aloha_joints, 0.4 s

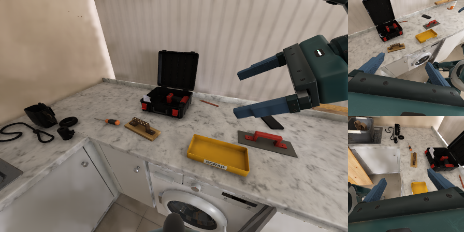R joints 65 49 -12 132 -81 91 -1, 357 -144 419, 45 70 -56, 89 -35 28, 110. L joints 79 110 -34 105 -39 86 -46, 299 402 480, 58 -58 -58, -80 -55 -25, 110. Torso joints 493. Base. Head 0 35. Camera 116 -2 527, 82 0 -58, 0 -100 0
[1.371, 1.912, -0.585, 1.835, -0.675, 1.496, -0.810, 1.00, 1.140, 0.860, -0.211, 2.303, -1.408, 1.580, -0.026, 1.00, 0.493, 0.000, 0.000, 0.000, 0.000, 0.619]

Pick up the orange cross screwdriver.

[1.373, 1.914, -0.592, 1.829, -0.673, 1.497, -0.817, 1.00, 1.149, 0.854, -0.221, 2.302, -1.412, 1.582, -0.020, 1.00, 0.493, 0.064, 0.047, 0.196, 0.003, 0.618]
